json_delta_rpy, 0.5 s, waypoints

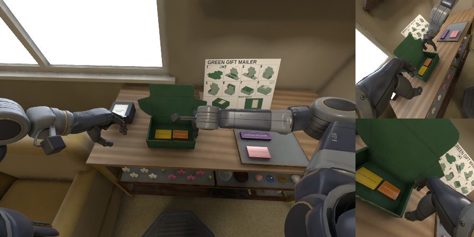R 493 -106 116, 0 0 -100, 99 -11 0, 73, tips 15 3 124, 24 91 125, 6 91 125, -10 40 66, -21 39 60. L 364 180 266, 1 -20 -98, -76 63 -14, 36, tips 16 -21 125, 24 -72 126, 6 -72 125, -10 -40 66, -21 -39 59. Base. Head -3 50. Camera 111 -3 646, 64 -3 -77, -5 -100 0

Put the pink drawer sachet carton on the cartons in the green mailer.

{"right": {"position": {"x": -55.0, "y": -181.2, "z": -13.5}, "rotation": {"roll": 0.1, "pitch": 0.5, "yaw": -1.1}, "grip": 0.77, "index": {"index_x": 0.0, "index_y": -0.5, "index_z": 0.0}, "middle": {"middle_x": 0.0, "middle_y": -0.2, "middle_z": 0.0}, "ring": {"ring_x": 0.0, "ring_y": 0.0, "ring_z": -0.5}, "little": {"little_x": 0.1, "little_y": 0.0, "little_z": -0.9}}, "left": {"position": {"x": -0.3, "y": -0.8, "z": 0.1}, "rotation": {"roll": 0.1, "pitch": 0.0, "yaw": 0.0}, "thumb": {"thumb_x": 0.2, "thumb_y": 0.3, "thumb_z": 0.0}, "index": {"index_x": 0.0, "index_y": -0.1, "index_z": 0.0}, "middle": {"middle_x": 0.0, "middle_y": -0.1, "middle_z": 0.0}, "ring": {"ring_x": 0.0, "ring_y": 0.0, "ring_z": -0.2}, "little": {"little_x": -0.6, "little_y": 0.0, "little_z": 0.2}}}
